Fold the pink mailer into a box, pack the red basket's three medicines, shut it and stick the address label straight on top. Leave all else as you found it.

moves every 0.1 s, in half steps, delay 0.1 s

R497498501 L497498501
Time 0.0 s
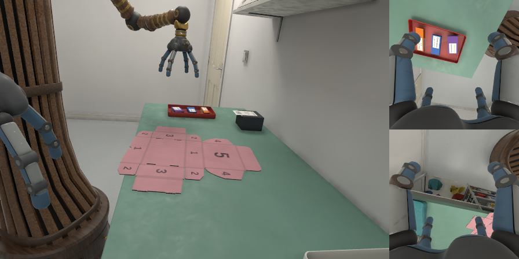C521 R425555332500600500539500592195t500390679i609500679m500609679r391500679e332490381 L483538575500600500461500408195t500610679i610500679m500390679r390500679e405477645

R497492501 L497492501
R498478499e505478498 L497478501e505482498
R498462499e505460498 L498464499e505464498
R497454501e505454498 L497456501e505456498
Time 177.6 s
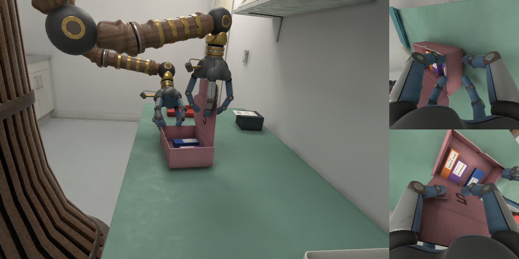C521 R518551449499600499502501600059t500459678i536500677m497538678r464500677e429498399 L483582481517570431420551532063t500542679i542500679m499460678r458500679e372508510

Ri503500501m503501500
Rm503502500r498500501 Lm496499502
Rt500501500
hold
Rr499500500
Ri501500501
Lm496498501
R500492496500512500500
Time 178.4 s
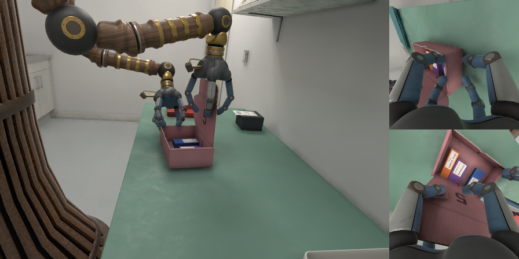C521 R518551449499600499502501600062t500458679i540500678m497539678r460500678e429498398 L483582481517571431420551532063t500542679i542500679m500459679r458500679e372508510

R501480486500536500500m503501501
R504466474500552500500
R505452459500558500500i499500499m501498500r502500500
R508452443502552501500i499500500
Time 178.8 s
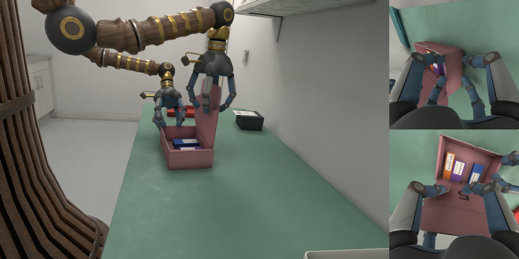C521 R519546445499600500531501595062t500459679i540500679m500541679r460500678e429498398 L483582481517571431420551532064t500542679i543499679m500458679r458500679e372508510

R516468422506536502500t500499500i502500500m500501500r498500500 Li495507499
R522486407515520506500
R520498400530508510500
R512510399541502510500 Lm495499502
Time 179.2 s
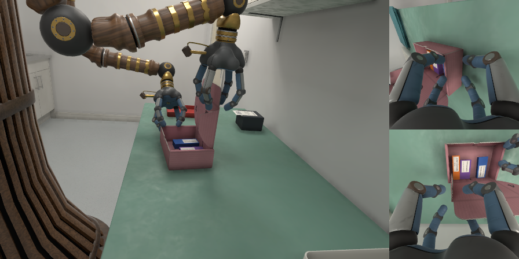C521 R522540427497599509554494584063t500458679i542500679m500541679r459500678e428498394 L483582481517571431420551532064t500542679i543499679m500458679r458500679e372508510

R500518403548500510500
R479534416548500510500 Li494508499
R452554438542500508500
R436568460536500506500 Lm495499501
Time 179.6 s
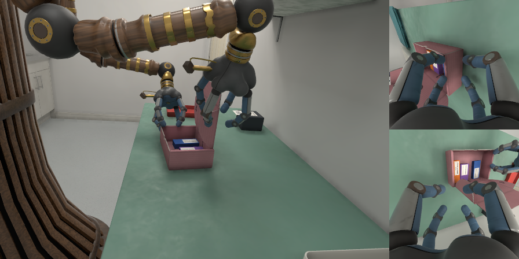C521 R520546409489589544555469577064t500458679i542500679m500541679r458500678e426499385 L483582480517571431420551532064t500542679i542500679m500458679r458500679e372508510

R437572475530500505500
R442572488524500505500
R449574499516500502500
R454576514512500503500 Lm496499501
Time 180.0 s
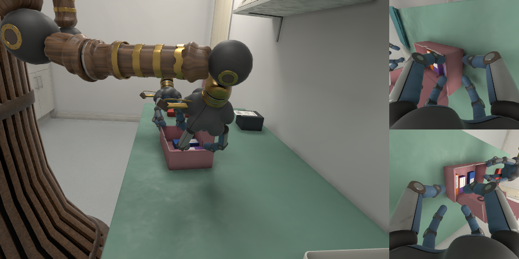C521 R507561404486577562557455569064t500458679i542500679m500541679r458500678e416503382 L483582480517571431420551532064t500542679i542500679m500458679r458500679e372508510

R457580528510500502500
R468562526506500500500
R484526513502502501500
hold
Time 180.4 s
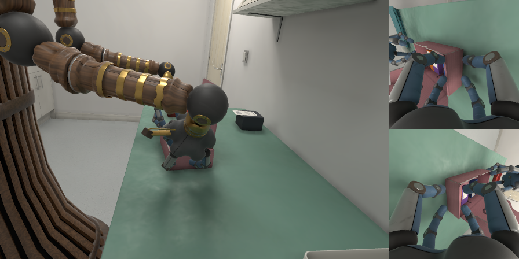C521 R499576409484572568557451565064t500458679i542500679m500541679r458500678e410504383 L483582480517571431420551532064t500542679i542500679m500458679r458500679e372508510

Li494508498
hold
R503506508500498500500
R510518517500494500500
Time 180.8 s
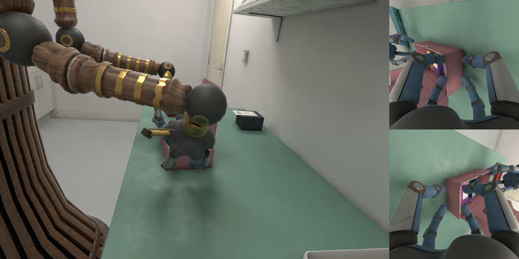C521 R499576409485572568558451565064t500458679i542500679m500541679r458500678e410505384 L483582480517571431420551532064t500542679i542500679m500458679r458500679e372508510

R512522518500492500500
R507520509
R499518504
R497514503 Lm496498501
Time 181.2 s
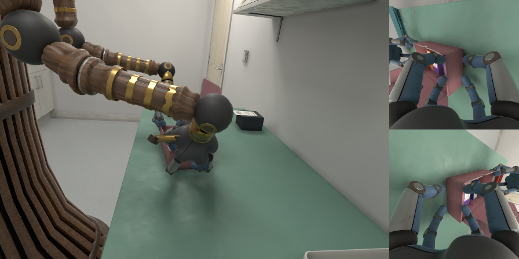C521 R501581412482572567555451567064t500458679i542500679m500541679r458500678e415503383 L483582480517571431420551532064t500542679i542500679m500458679r458500679e372508510

R496512505 L494506500
R494514509i499499500 L492494503504498501500
R493514512i498498501 L494480515508500501500i495508499
Rm496499501 L499464530516512498500
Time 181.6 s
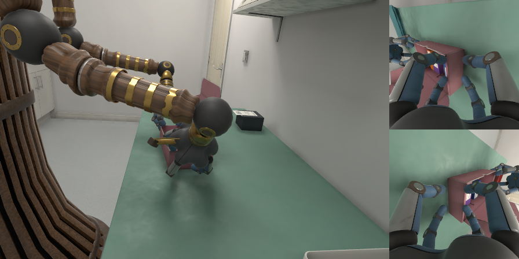C521 R501582412482571568555450567066t500458679i545503679m504544679r458500678e415503383 L483581481517572432419550532065t500542679i540503679m497457680r458500679e371508510

R493510506i495495500m494497500 L506452550521522495500m502501499
L514446568526526495500i503495500m503501499
Ri494494499m493496499 L522444575528530494500i504493501m503501499
Ri493493499m492496499 L528444569530532495500i505493501
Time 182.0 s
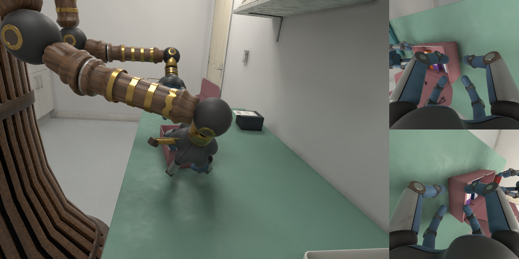C521 R501582413482571568555450567066t500458679i545503679m504544679r458500678e415503383 L485571494511582443428546553064t500542679i538505678m499458679r458500679e374508511

Ri493492499m492495499 L534448561532534495500m501500500
Rm491495500 L539452552535536494500
Ri492492499 L548454543535536492500
Ri492492498m490495499 L555456535535536492500
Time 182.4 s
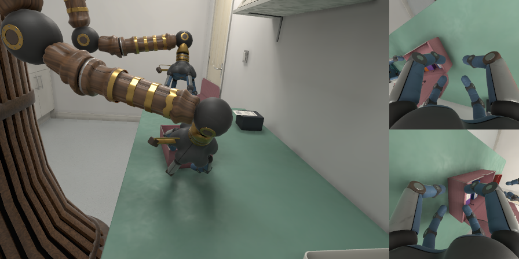C521 R501582413481571568555450567065t500458679i544502679m503543679r458500678e415503383 L492560507503593463448533579064t500542679i542500679m500458679r458500679e387506512

Ri492491498m490495499 L564460519535536494500
Ri492491498m490495499 L575462500533534494500
Ri492491498m490495499 L564472491524524494500
Ri491491498m489495499 L529486492512512498500
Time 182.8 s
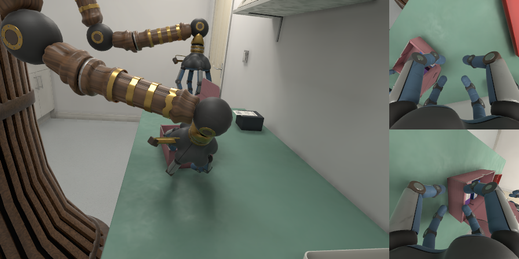C521 R501582414482570569555450567064t500458679i543501679m502542679r458500678e415503383 L507552511501599486472514595064t500542679i542500679m500458679r458500679e403502512

hold
L497498501501500498500
Ri490490497m488495498
L506500481506500500500
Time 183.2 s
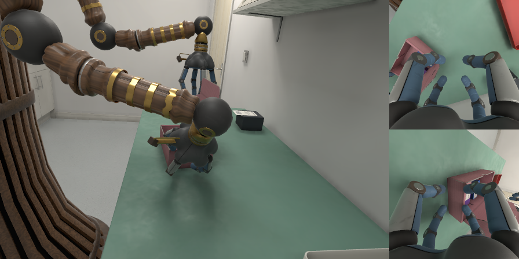C521 R501582414482570569555449567064t500458679i543501679m501542679r458500678e415503383 L509551510501599489475511596064t500542679i542500679m500458679r458500679e406501511

L516500444517500505500
L521500414517498505500
Rm489496499 L523498404510496502500
L522498412502490501500
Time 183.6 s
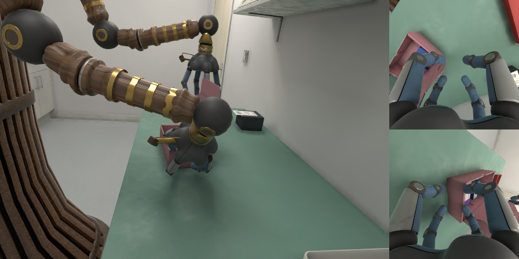C521 R501582414481570569555450567064t500458679i542501679m501541678r458500678e415503383 L513552497498600499474500596064t500542679i542500679m500458679r458500679e411499508

Ri491490497m488496499 L520498435500476500500
L516500461500462500500
L510500485500450500500
L504498501501444498500
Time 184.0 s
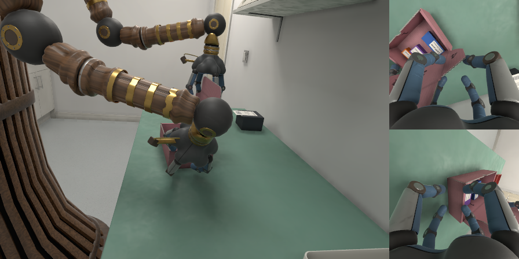C521 R501581413481570569555449566063t500458679i542500679m500541678r458500678e415503383 L517552484498600500452499588064t500542679i542500679m500458679r458500679e416497502

L494498510501442498500
L484500513500442500500
L482500512500442500500
Ri492490498m488497500 L481500510500442500500i498499500
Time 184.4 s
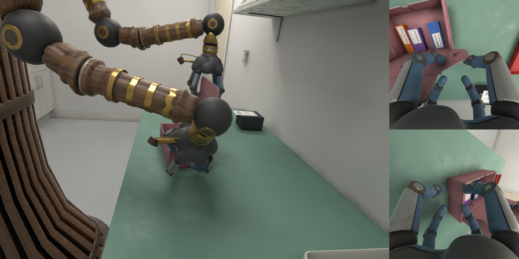C521 R501581413482570569555449566063t500458679i542500678m500541678r458500678e415503383 L515551486498600500419499558064t500541678i544501679m500458679r458500679e415497501

L481500505502442501500
L483500500502444501500t500501501i496498499
Rm488498500 L484498491502448501500i496498499
L486500475502474501500
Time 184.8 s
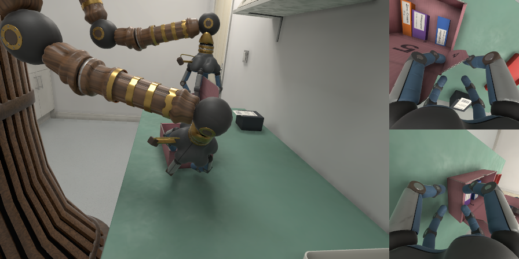C521 R501581413482570569555449566063t500458679i542500679m500541679r458500678e415503383 L511551487498600499402498518063t500541679i543501679m500458679r458500679e411499500

L494500457500518500500
Rm489499500 L499500442498548499500t500501500
L503500432498562499500i501500500
Ri493491499m489500500 L506502436498562499500
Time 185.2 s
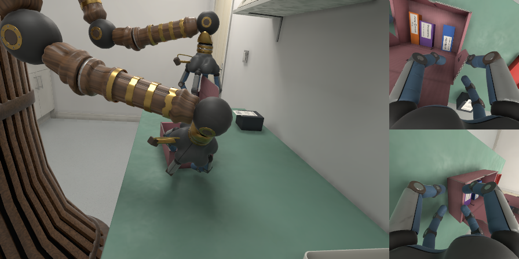C521 R501581413482570569555449566062t500458679i541499678m500540678r458500678e415503383 L510551477498600500406498535066t500544680i540499678m500458679r458500679e411499498

L510500442498556499500t500498499
Ri493492499m489501500 L515500452498550499500t500497499
L517500462498546499500t500496499
Ri494492499 L518500471498542499500t500496499
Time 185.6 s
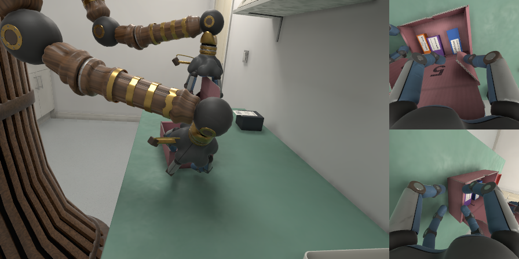C521 R501581413482570569555449566063t500458679i541499679m499541678r458500678e416503383 L513551464498600500430498571067t500545679i541499679m500458679r458500679e416496496

Rm491501501 L517500479498540499500t500495499
L512498485496532499500e512492492
L504500495498518499500t500495499m502500500
Ri495493499m492502501
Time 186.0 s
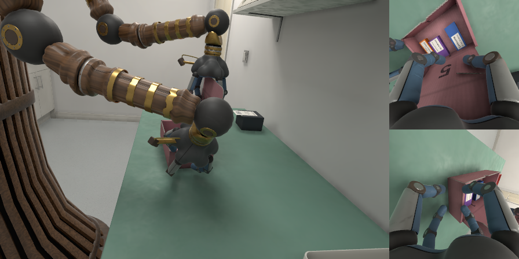C521 R501581413481570569555449566063t500458679i541499679m499541678r458500678e416503383 L516551460498600500451499587064t500543679i541499679m498459679r458500679e420494494

L499500502499502497500
Lm504500500
Ri495493499 Lt500496498m505500500
Rm493503502
Lm506500500
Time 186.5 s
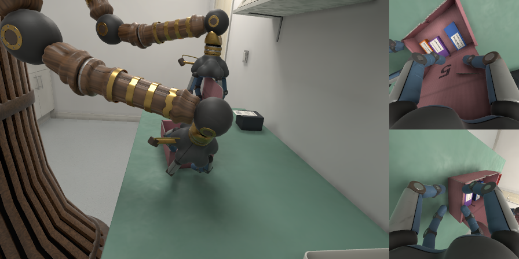C521 R501581413482570569555449566063t500458679i541499679m499541678r458500678e415503383 L517551460498600500452500588064t500542679i541499679m498458679r458500679e420494494

Ri496494499
Rm493503502
Rm494504502 Lm506500500
Lt500496499m507500500
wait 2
Rm494504502
Lm507500500
Rm494505502 L497492501500488500500m508500500
L499480502500462500500
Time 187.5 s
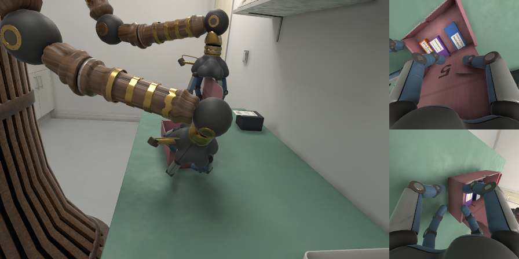C521 R501581413482570569555449566063t500458679i542500679m499541678r458500678e415503383 L517551460499600500452500588064t500542679i541499679m499458679r458500679e420494494

Ri496495500m495505503 L501462503500446500500
L502446501502440501500t500498500m502501500
L502454501502452501500t500499500m501501500
Ri496495499 L499478502499478502500t500501500m495501500
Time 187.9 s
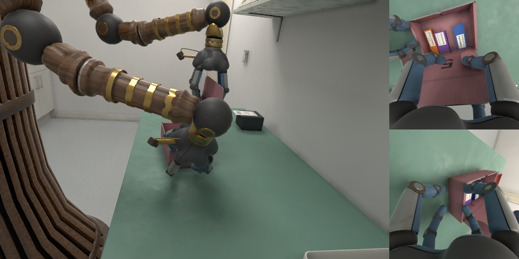C521 R501582413482570569555449566067t500458679i542500680m502544680r458500678e415503383 L517544460499600500423499564061t500539678i541499679m506458679r458500679e420493492

Ri502503500m491500501 Lt500503501m494500500
Ri503505500m490498500
Rm489497500
Rm489496499 Lt500501500
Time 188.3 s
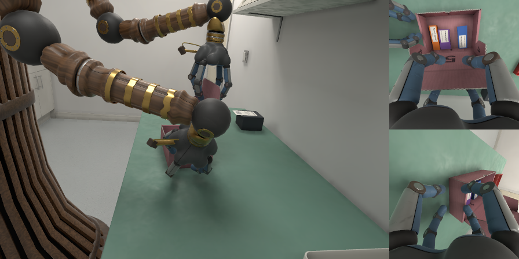C521 R501582413483571569555449566069t500458679i540498679m503546680r458500678e414503383 L517541460498600499417499556063t500541679i541499679m501458679r458500679e421493491

Rm488496499
Rm488495499 L499500504
Rm488494499
Rm487494499
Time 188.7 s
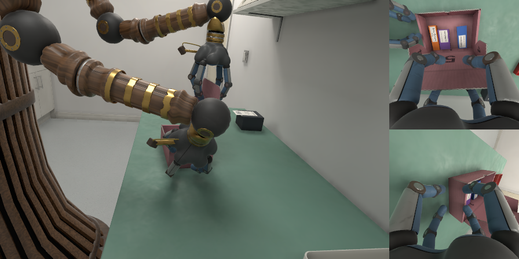C521 R501582413483571569554449566068t500458679i541500679m502546680r458500678e414503383 L517541460498600499417499556064t500542679i541499679m500458679r458500679e421493491

Rm487493499
Rm487492498
Rm486492498 L500498500501498498500t500497500i498501500m500503500r503500500
Rm486491498 L503488488502494494500t500495500i496501500m500505500r505500500
Rm486490498 L504476478503490493500t500495500m500505500r505500500
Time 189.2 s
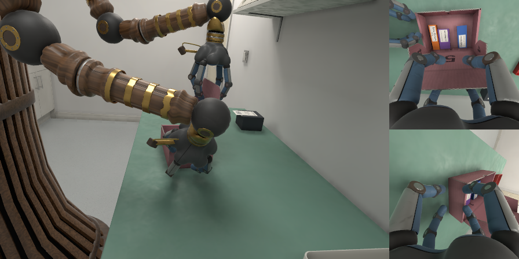C521 R501582413483571569554449566068t500458679i541500679m502545679r458500678e414503383 L518541460499600500417499555061t500540679i541500679m500459679r459500679e421493491

L504472484502492490500t500495500i496500500m500506500r505500500
Rm486489497 L500474496503496488500t500495500i496500500m500506500r505500500
Rm485489497 L495478502503500486500t500495500i496500500m500506500r505500500
Rm485488497 L497482503503500486500t500495500i496500500m500506500r505500500
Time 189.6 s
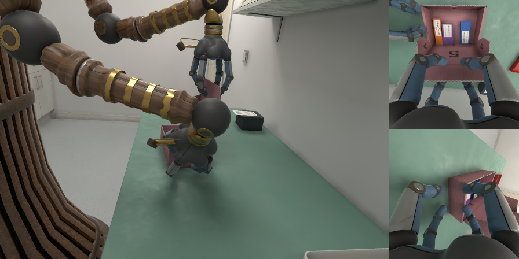C521 R501582413483570569554448566067t500458679i541500679m501545679r458500678e414503383 L519535457507600502414505551048t500534679i536500679m500466679r465500679e420493490

L497488501503500488500t500495500i496500500m500506500r505500500
Rm485488497 L497492501501500492500t500495500i496500500m500506500r505500500
Ri501501500m485487496 L497496501502500494500t500495500i496500500m500506500r505500500
L496500500501500496500t500495500i495500500m500506500r506500500
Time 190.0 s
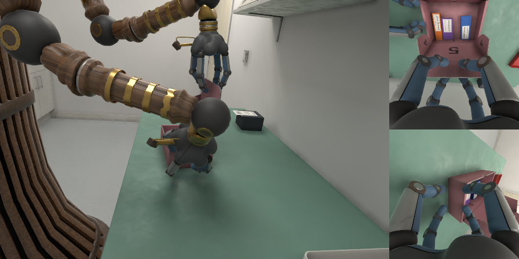C521 R501582413483570569554448566066t500458679i541500679m501544679r458500678e414503383 L518532457515599504415511551035t500527679i531500679m500473679r471500679e416495491

Ri501500500 L491500501500500496500t500495500i495500500m500506500r506500500
Rm485486496 L489500500501500492500t500495500i495500500m500506499r506500500
L487500499504500491500t500495500i495500500m500506499r506500499
Rm484485496 L486500499504500489500t500495500i495500500m500506500r506500500
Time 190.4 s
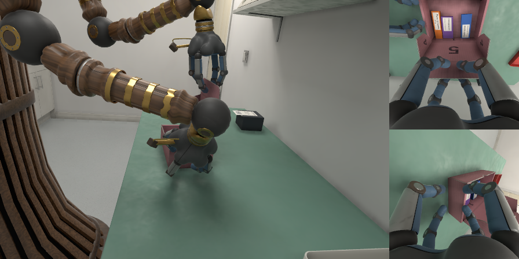C521 R501582413483570569554448566066t500458679i542500679m501544679r458500678e414503383 L517532456520598505416515551022t500521679i526500679m500479679r477500679e412497491

L484502498503500486500t500495500i495500500m500505500r506500500
Rm484485495 L484500498503500482500t500495500i495500500m500506500r505500500
L480502496504500480500t500495500i495500500m500507499r506500499
Rm484485494 L475504497507500477500t500495500i495500500m500501499r506500500
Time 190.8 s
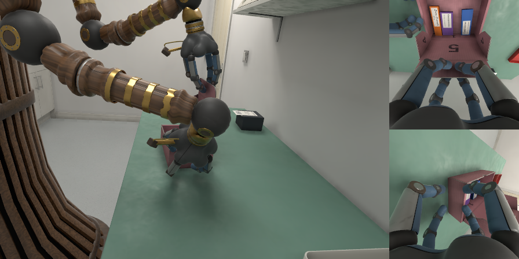C521 R501582413483570569554448566066t500458679i542500679m501543680r458500678e414503383 L514533456532595508418523552011t500515679i520500679m500484680r484500679e405500493

Rm484484494 L467508496511500461500t500499500i494500500r506500500
L456514491514500448500t500500499i494500500r500500499
L442522488515500441500i494500499
Rm484484494 L439528486515500441500i494500499
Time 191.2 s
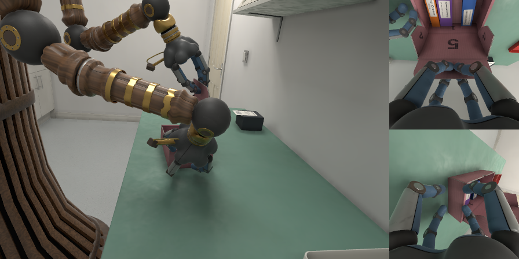C521 R501582414483570569554448566065t500458679i542500679m500543679r458500678e414503383 L507534454559579516428543555011t500514679i515500680m500483680r485498680e386506499

L452528490515500441500t500496498i495499497m501507497r509502496
L474528496515500441500t500491495i487499492m501515492r517502492
Rm485483494 L491528501514500443500t500486492i480499487m501522487r525502487
Ri500501501 L505530504513500445500i479498486m502522486r525503485
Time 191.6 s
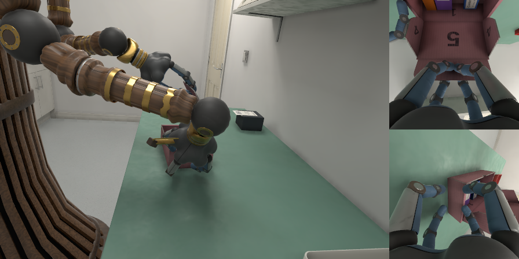C521 R501582414483570569554448566065t500458679i542500678m500543679r458500678e415503383 L500538452587544522452563561007t500511677i513501679m498484679r485497680e365508508

L517532507514500448500m503521487
Rm485482493 L523532507514500449500i480499487r522504486
L530530510511500457500m502519489
L537526510510502465500r521503487
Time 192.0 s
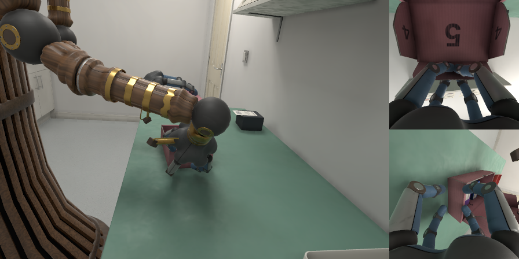C521 R501582414483570569554448567065t500458679i542500679m500543679r458500678e415503383 L504542453597506525478571567004t500509677i511500678m499486678r488497678e365508507

L539524511507502473500
L537522510506500481500t500489494
Rm485481493 L531518508504500489500
L523516507502500494500
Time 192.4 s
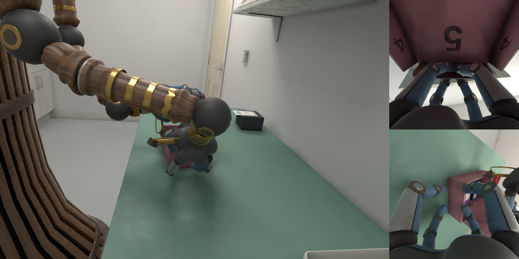C521 R501582414482570569554448567065t500458679i542500679m500543679r458500678e415503383 L511545455596485524493570571003t500510677i511500678m499487678r488498678e376507501

L513510505
Rm486481492 Lt500488492m501517490r521502488
hold
hold
L500500500500500500500
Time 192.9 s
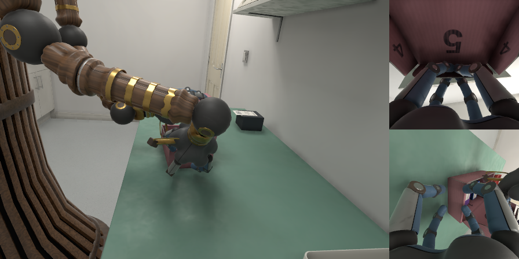C521 R501582414483570569554448567065t500458679i542500679m500543679r458500678e415503383 L514547456596483524494570571003t500510677i511500678m499487678r488498679e379507499

hold
Ri500502500
Rm486480492
Lt500489493i484500490m501515492r518503489
L501502503t500495497i492500496m500507497r508501496
L501504503t500501500i501500500m500500499r499500500
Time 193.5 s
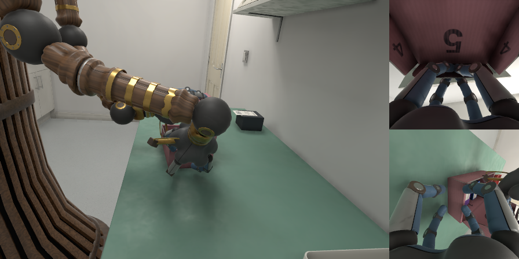C521 R501582414483570569554448567065t500458679i542500679m500542679r458500678e415503383 L513546455596483524494570571004t500510677i511500678m499486678r488498679e379507499

L503504503t500501500m500499500
L503504503t500502499i502500499m501498499r499501499
Lt500502500i502500499r499501499
Lt500504500i503500499m501497499r497501499
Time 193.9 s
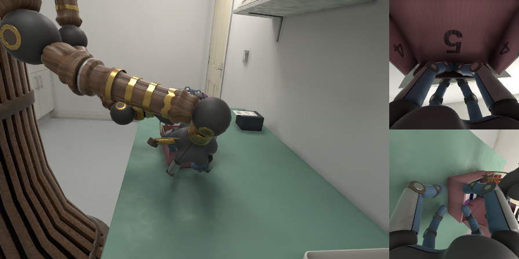C521 R501582414483570569554448567065t500458679i542500679m500542679r458500678e415503383 L514547456596483524494570571009t500512677i514500678m498483678r485496679e379507499

Ri501502500 Lt500511501i509500500m502490500r489503499
Lt500516501i515500501m503482500r482505499
Rm487479492 Lt500519502i519500502m504475500r475506499
Lt500519501i520500501m504471499r472506498
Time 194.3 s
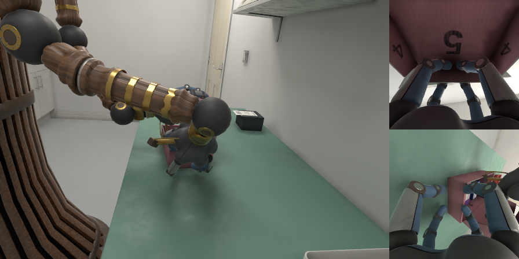C521 R501582414483570569554448567065t500458679i542501679m500542679r458500678e415503383 L514547456596483524494570571034t500525678i524500678m498471678r473497678e379507499

Ri501500500 Lt500519501i520500501m503470498r471505497
Lt500514500i515500500m501482499r477504497
Lt500511500m499499501r485502498
Lt500507500i506500500m499504502r490500500
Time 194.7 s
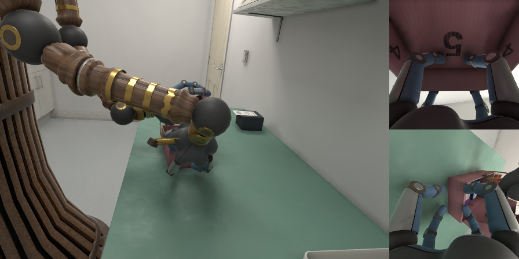C521 R501582414483570569554448566065t500458679i542501679m500542679r458500678e415503383 L514547456596484524494570571084t500545679i545500678m502442676r441503675e380507499

Lt500491498i488500497m499508500r507498501
Ri500499501 L497500501t500477493i471500490m500523494r528497497
Lt500467487i457500479m500539485r545498488
L497500501501500503500t500509502i512500503m500494502r498499503
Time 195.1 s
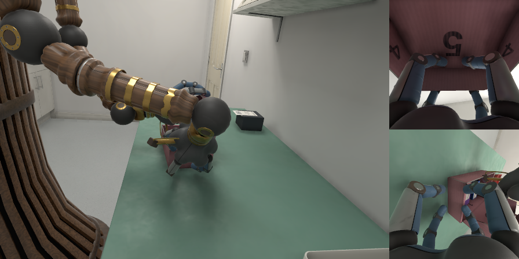C521 R501582414483570569554448566065t500458679i542501679m500542679r458500678e415503383 L514547456596484524494570571058t500533674i529500673m500455675r452501675e380507499

L489494500498500510500m500491506r493500507
L479486498496500522500m501482509r483500510
Ri500499500m486479492 L464474494491500533500t500510503m500496503r495500504
L452468490488500541500t500502501m500501500r500501500
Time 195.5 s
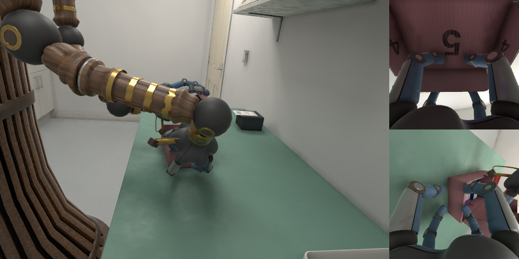C521 R501582414482570569554448566064t500458679i542500679m500542679r458500678e415503383 L511545455597496525485570569076t500547678i545500678m500451680r450500680e374508502

L443466486489500545500r503500498
L439462486489500545500
Ri501500501m487480492 L454456490488500547500
L479452494489500549500
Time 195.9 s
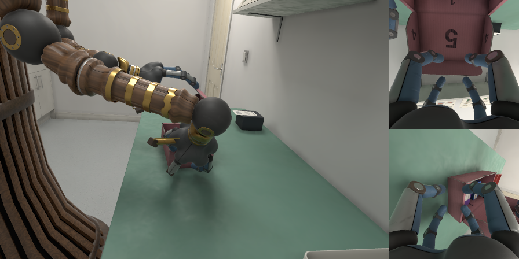C521 R501581414483570569554448566063t500458679i541500678m499541679r458500678e415503383 L498539452592531523461567563076t500548679i548500679m500452679r452500679e361508509

Ri502500501m488480492 L496448499489498549500
L502444501487498549500
Rm488481493 L507454503487498549500
Rm488481493 L517470505489498549500
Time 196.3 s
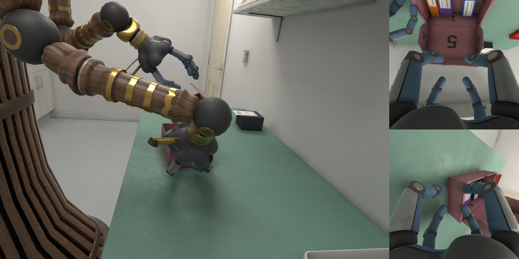C521 R501581413483570569554448566063t500458679i541499678m499541678r458500678e415503383 L496528451574565518439554557076t500548679i548500679m500452679r453500679e367508506

Ri503501501 L542482513489500549500
L573490522489498549500
Rm489482493 L593496526490498548500
L599500527489498543500
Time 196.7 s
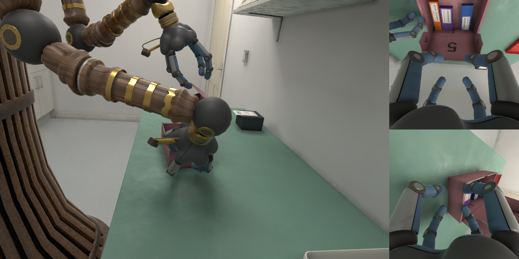C521 R501581413483570569554448566063t500458679i541499678m499541678r458500678e415503383 L507526454546588512422533554076t500548679i548500679m500452679r453500679e389505498

Ri503501502m489482494 L569500521493498527500
L526498510496500509500
Rm487482494 L499498504
hold
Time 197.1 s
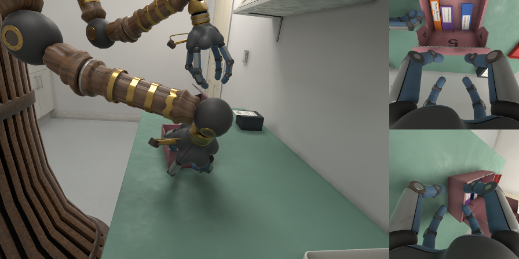C521 R501582413482570569554448567064t500458679i543500679m501542679r458500678e415503383 L518526456530595507418522552076t500548679i548500679m500452679r453500679e410498493

Ri501500501m486481493
Rm487481493
hold
L502502501
